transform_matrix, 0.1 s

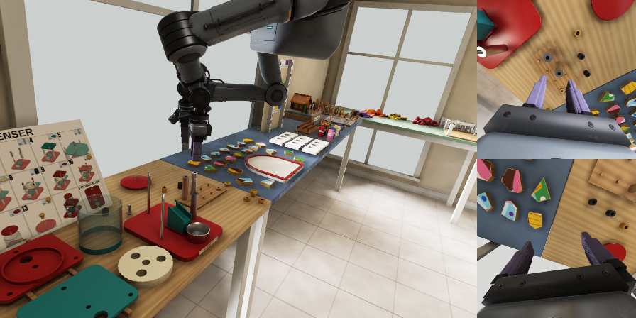R 253 -308 166, -7 -6 -100, 26 96 -7, 94. L 248 -71 169, 0 1 -100, 0 -100 -1, 40. Base. Camera 409 930 550, -29 -89 -35, -96 26 12
right matrix: -0.963 0.261 -0.072 0.253 0.265 0.963 -0.057 -0.308 0.055 -0.074 -0.996 0.166; gripper: 0.094
left matrix: 1.000 -0.002 -0.002 0.248 -0.002 -1.000 0.007 -0.071 -0.002 -0.007 -1.000 0.169; gripper: 0.040
base: 0.000 0.000 0.000

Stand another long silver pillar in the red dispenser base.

right matrix: -0.963 0.261 -0.071 0.254 0.265 0.963 -0.055 -0.308 0.054 -0.072 -0.996 0.166
left matrix: 1.000 -0.001 0.001 0.248 -0.001 -1.000 0.004 -0.077 0.001 -0.004 -1.000 0.142
